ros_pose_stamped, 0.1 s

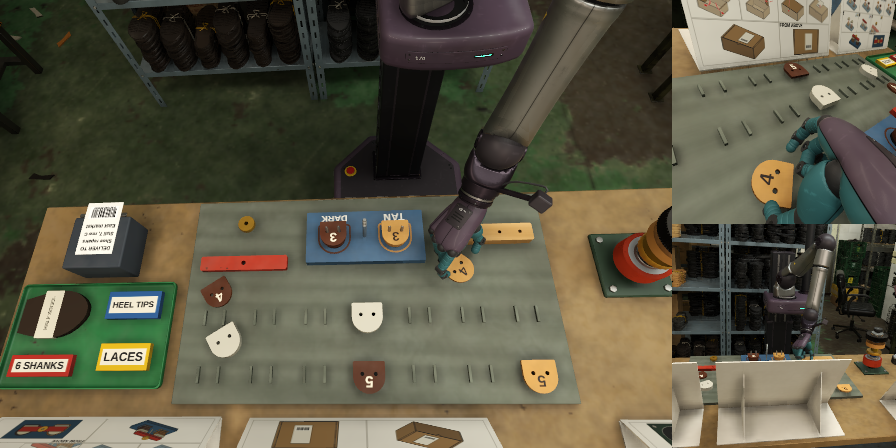R 515 38 896, 27 21 -94, 61 -79 0, 40, tips 15 9 116, 15 85 117, 6 43 74, -10 40 66, -21 39 60. Base. Camera 743 -155 1634, -39 -6 -92, 0 100 -7
pose: {position: {x: 0.5146, y: 0.0382, z: 0.8955}, orientation: {x: -0.931, y: -0.319, z: -0.167, w: 0.058}}
gripper: {position: 0.0396}
thumb: {thumb_x: 0.0149, thumb_y: 0.0093, thumb_z: 0.1160}
index: {index_x: 0.0151, index_y: 0.0845, index_z: 0.1171}
middle: {middle_x: 0.0064, middle_y: 0.0432, middle_z: 0.0738}
ring: {ring_x: -0.0096, ring_y: 0.0399, ring_z: 0.0657}
little: {little_x: -0.0214, little_y: 0.0394, little_z: 0.0595}
base: {forward: 0.0000, left: 0.0000, turn_left: 0.000}

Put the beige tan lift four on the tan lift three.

pose: {position: {x: 0.5147, y: 0.0370, z: 0.8879}, orientation: {x: -0.931, y: -0.318, z: -0.166, w: 0.058}}
gripper: {position: 0.0397}
thumb: {thumb_x: 0.0151, thumb_y: 0.0093, thumb_z: 0.1159}
middle: {middle_x: 0.0064, middle_y: 0.0436, middle_z: 0.0732}
ring: {ring_x: -0.0096, ring_y: 0.0400, ring_z: 0.0654}
little: {little_x: -0.0213, little_y: 0.0395, little_z: 0.0595}
base: {forward: 0.0002, left: -0.0002, turn_left: 0.000}
